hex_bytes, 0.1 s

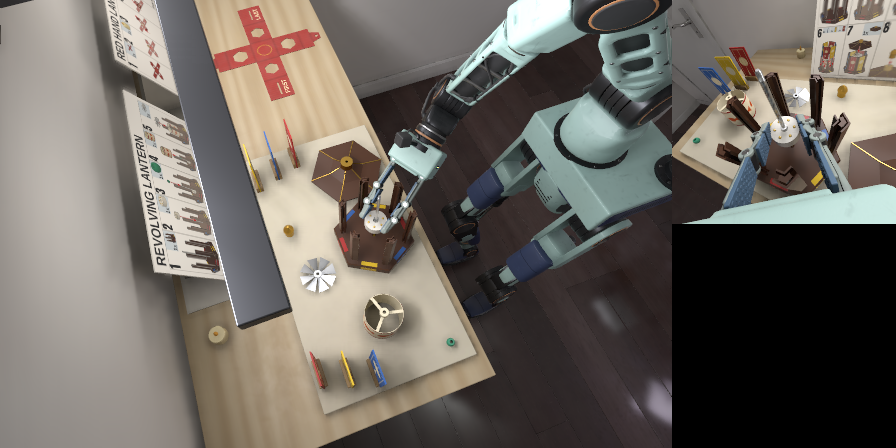R 70 775 371, -51 60 -62, -77 0 64, 44. Base. Camera 893, -2 91 42, 100 3 0

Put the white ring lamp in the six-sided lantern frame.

7A57FF854800800800BCE800800800
